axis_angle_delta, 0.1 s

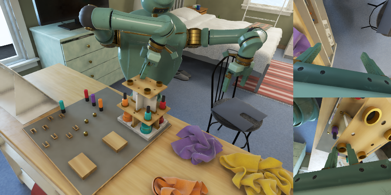R 464 -84 235, -1 -34 -94, 100 -3 0, 25. L 477 344 174, 0 0 -100, -38 92 0, 110. Camera 1190 -161 634, -81 11 -58, 10 99 5

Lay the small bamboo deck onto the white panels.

right position: 0.0 0.1 -0.6; rotation: 0.08 -0.92 0.39 0.2; gripper: 0.0
left position: 0.0 0.0 0.0; rotation: -0.39 -0.55 0.74 0.1
